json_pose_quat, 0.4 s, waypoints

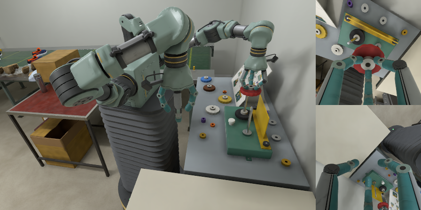R 380 -359 403, 0 0 -100, -34 94 0, 52, tips 0 -34 146, 30 17 146, -29 17 146. L 587 77 288, -1 0 -100, 90 -43 -1, 29, tips 0 22 146, 20 -11 146, -19 -11 146. Base. Camera 541 -806 736, -38 75 -54, 91 39 -10
{"right": {"position": [0.380, -0.359, 0.403], "rotation": [0.001, 0.174, -0.985, 0.000], "gripper": 0.052, "thumb": [0.000, -0.034, 0.146], "index": [0.030, 0.017, 0.146], "middle": [-0.029, 0.017, 0.146]}, "left": {"position": [0.587, 0.077, 0.288], "rotation": [0.003, -0.846, -0.533, 0.002], "gripper": 0.029, "thumb": [0.000, 0.022, 0.146], "index": [0.020, -0.011, 0.146], "middle": [-0.019, -0.011, 0.146]}, "base": [0.000, 0.000, 0.000]}

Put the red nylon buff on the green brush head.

{"right": {"position": [0.379, -0.358, 0.404], "gripper": 0.051, "thumb": [0.000, -0.033, 0.147], "index": [0.029, 0.016, 0.146]}, "left": {"position": [0.607, 0.013, 0.266], "rotation": [0.000, -0.864, -0.504, -0.001], "gripper": 0.014, "thumb": [0.000, 0.016, 0.143], "index": [0.011, -0.006, 0.142], "middle": [-0.009, -0.006, 0.142]}}
